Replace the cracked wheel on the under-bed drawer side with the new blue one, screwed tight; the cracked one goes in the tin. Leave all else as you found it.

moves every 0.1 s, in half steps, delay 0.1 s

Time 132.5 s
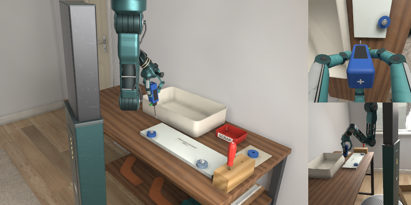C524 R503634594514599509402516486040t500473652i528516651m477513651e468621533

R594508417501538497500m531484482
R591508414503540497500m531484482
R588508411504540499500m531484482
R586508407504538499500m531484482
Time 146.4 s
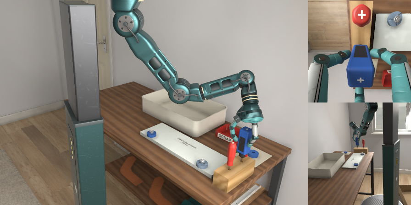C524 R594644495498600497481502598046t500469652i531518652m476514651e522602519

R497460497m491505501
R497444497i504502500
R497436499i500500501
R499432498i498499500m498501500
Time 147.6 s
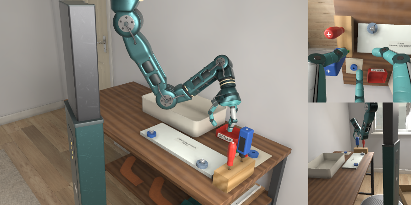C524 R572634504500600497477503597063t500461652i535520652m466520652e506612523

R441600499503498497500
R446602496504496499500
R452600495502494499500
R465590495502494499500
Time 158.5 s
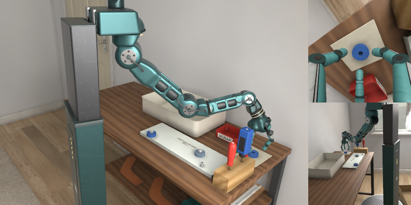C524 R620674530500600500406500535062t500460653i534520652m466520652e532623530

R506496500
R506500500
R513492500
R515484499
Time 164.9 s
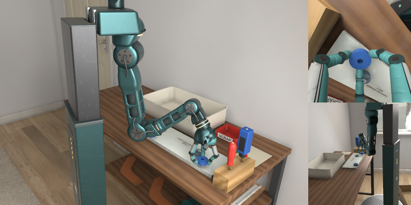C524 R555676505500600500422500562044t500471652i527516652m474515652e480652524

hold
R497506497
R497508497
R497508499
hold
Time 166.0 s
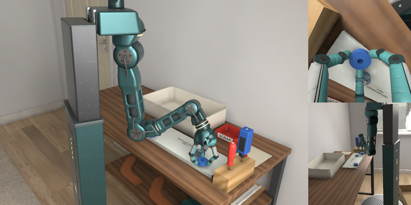C524 R555677504500600500422500562044t500471652i527516652m474515652e479652524

R499506496
R497508499
R495512498
R497514497m516492494
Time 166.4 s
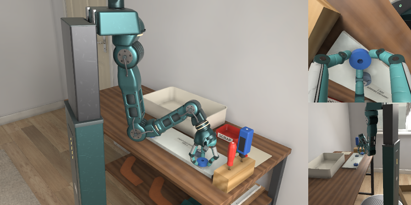C524 R555678505500600500422500562044t500471652i527516652m474515652e479652524

R497514497m516492494
R497512497m516492494
R497508497m516492494
Rm516492494
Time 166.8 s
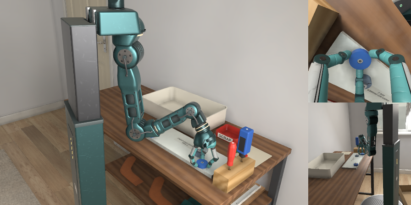C524 R555680504500600500422500562044t500471652i527516652m474515652e478652524

Rm516492494
Rm516492494
Rt500509497i487493495m512494496
Rt500503499i495497499m504498499
R497500497t500499500i501500500m499500500
Rt500499500i501501500
R497500497t500498500i501501500m499501500
R497498497t500498500i502501500m498501500
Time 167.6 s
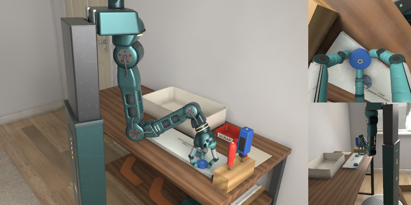C524 R555680504500600500422500562048t500469652i529517653m472516652e478652524

R497496497t500494500i505503500m495503500
R497488497t500493500i505503500m494503500
R497476499
R499464509
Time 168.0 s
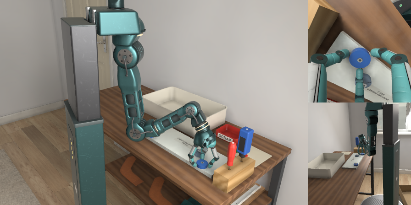C524 R555678504500600500422500562058t500463652i533519653m468518652e478652524

R498456524t500499500
R498466543
R497480554500502500500
R499494539
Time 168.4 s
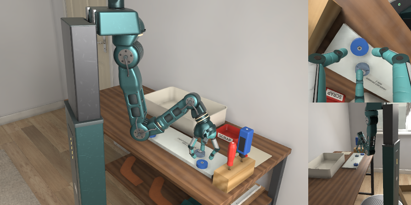C524 R555670510500600500422500562062t500461652i534520653m466520652e483651524

hold
hold
hold
hold
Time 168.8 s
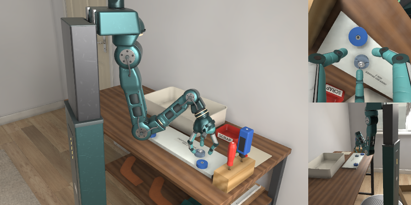C524 R555669515500600500422500563063t500461652i534520653m466520652e483651525

Rt500499500
Rt500493502i506503502m494503502
Rt500479504i518510503m482510504
R497502497t500465502i530517502m470518502
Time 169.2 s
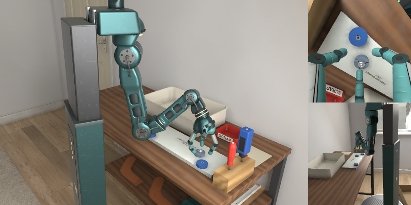C524 R555669515500600500422500563065t500459653i535520653m465520653e483651525

Rt500467499i532518498m468518498
Rt500476496i523513496m478513496
Rt500488497
hold
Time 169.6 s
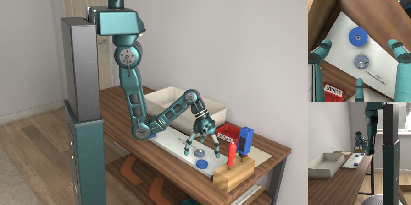C524 R555669515500600500422500563142t500421654i569540654m431540654e483651525

hold
hold
hold
R496502501t500505500i497498500m503499500
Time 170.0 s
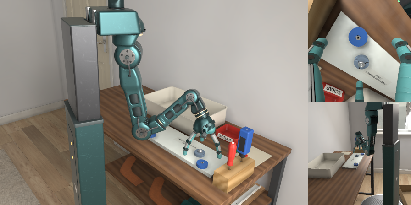C524 R555669515500600500422500563148t500416652i573542652m428542652e483651525

R498502505t500511500i492496500m507496500
R498504507t500512500i489494500m510494500
R498504507t500510500i490494500m510494500
R496502508t500506500i490494500m510494500
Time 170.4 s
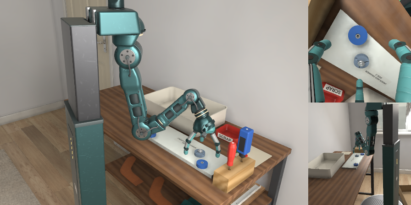C524 R555669516500600500422500563134t500426653i565538653m434538653e483651526

R496502508t500505500i490494500m510494500
R498504507t500505500i490494500m510494500
R498504507t500506500i490494500m510494500
R498502507t500507500i490494500m510494500
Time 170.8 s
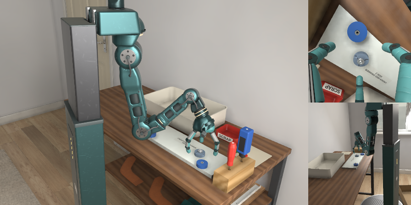C524 R555669519500600500422500563110t500434653i553531653m447531653e483651526

R498502507t500508500i490494500m510494500
R498502507t500509500i490494498m510494498
R496504508t500509499i490494493m510494493
R496504508t500509500i490494489m510494489
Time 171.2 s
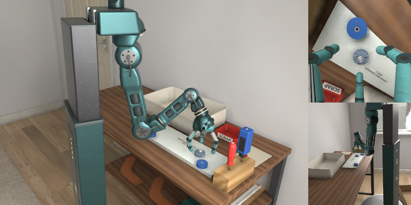C524 R555669521500600500422500563085t500443653i541524652m459524652e483651527

R498504507t500509500i489494486m511494486
R498502507t500512494i490494490m510494490
R498502507t500512490i490494495m510494495
R498502507500502500500t500511486i497498498m503498498
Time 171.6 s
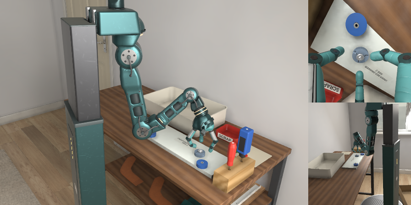C524 R555670523500600500422500563055t500455651i527516638m473516638e483651527

R498502507t500511489i496498499m504498499
R497504510t500510494i498499500m502499500
R496504508t500508498
R497502503t500502502m501500500
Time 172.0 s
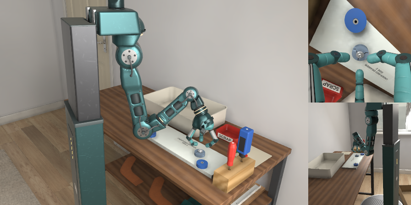C524 R556670525500600500423500563037t500470637i522513636m478513636e483651528

Rt500496502i496498498m504498498
Rt500502499i499500500m501500500
hold
R497506497
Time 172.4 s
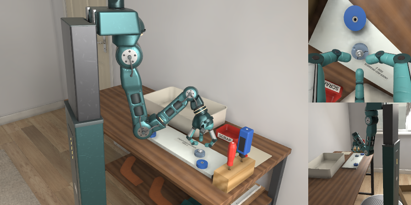C524 R555670526500600500423500563033t500471638i519511636m480511636e483651528

R497520499i501501500
R497536499
R497542499
R497538497
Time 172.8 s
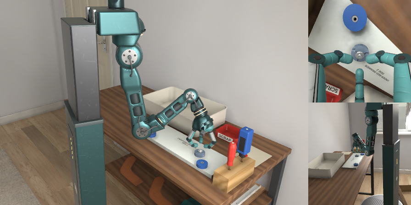C524 R556674526500600500423500563031t500475636i521512636m480512636e481651528

R497530499
R497524497
R497518497
R497514499
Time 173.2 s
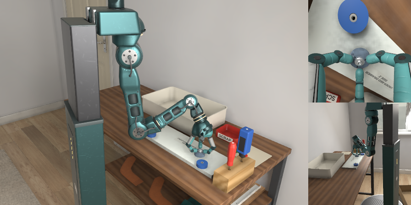C524 R555680526500600500423500563031t500475636i521512636m480512636e478652527

R497508499
Rm499501500
hold
Ri500500501
Rt500503501i498499501m502499501
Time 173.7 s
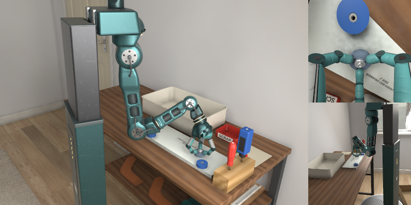C524 R556681526500600500423500563031t500476636i521512636m479512636e477652527

Rt500505501i496498501m504498501
Rt500505500
Rt500504500i496498500m504498500
Rt500503500i496498500m504498500
Rt500503500i496498500m504498500
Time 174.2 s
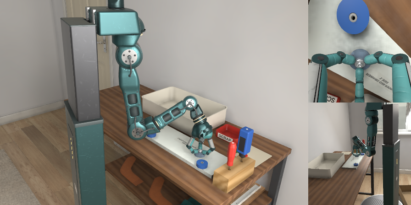C524 R556681526500600500423500563022t500481636i517510636m483510636e477652527

Rt500499500i500500501m502499500
Rt500500498i498499498m502499498
Rt500503497i495497496m505497496
Rt500505497i493496495m507496495
hold
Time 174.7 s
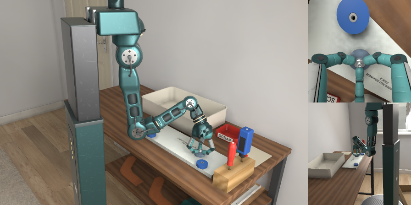C524 R556681526500600500423500563018t500482635i515509635m485508635e477652527

hold
R497496497
R497490497
R497482499
R499478496
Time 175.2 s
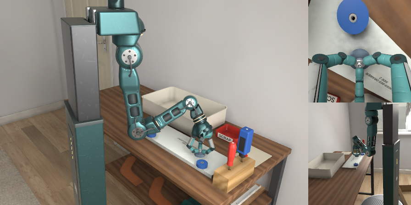C524 R555680526500600500423500563017t500483635i515509635m486508635e478652527

R498474482
R496474465
R496484451
R494494441
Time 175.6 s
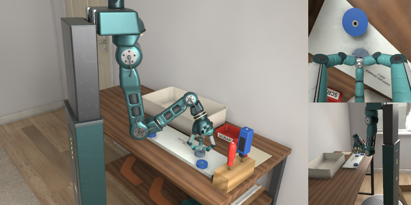C524 R555675523500600500423500563017t500483635i515509635m486508635e480652527

R496502438
R495502442
R496502453
R495502461
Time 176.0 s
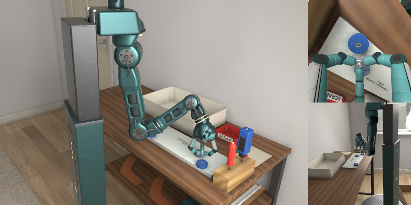C524 R555674511500600500423500563017t500483635i515509635m486508635e480652525

R497502478
R497502491
hold
hold
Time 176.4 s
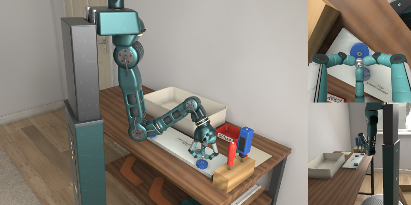C524 R555674506500600500423500563017t500483635i515509635m486508635e481652524

R498512494
R497520491
R494520489
R495516491
